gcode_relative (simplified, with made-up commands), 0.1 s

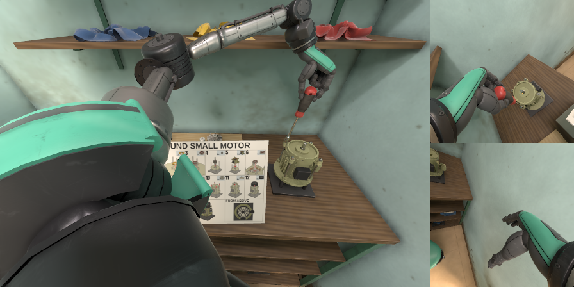R 260 -376 481, 0 0 -100, 99 14 0, 96, tips 15 -12 123, 21 106 124, 4 106 125, -13 107 122, -28 104 102. L 545 301 388, -1 2 -100, -67 74 2, 12, tips 12 -28 124, 16 -64 126, 7 -45 63, -10 -43 56, -22 -42 51. Base. Head 57 39. Camera 52 72 580, 42 65 -63, 84 -55 -1

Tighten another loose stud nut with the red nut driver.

T2 G91 G1 X-0.1 Y0.1 Z0.7 A-1.0 B-1.3 C9.4 S0.0
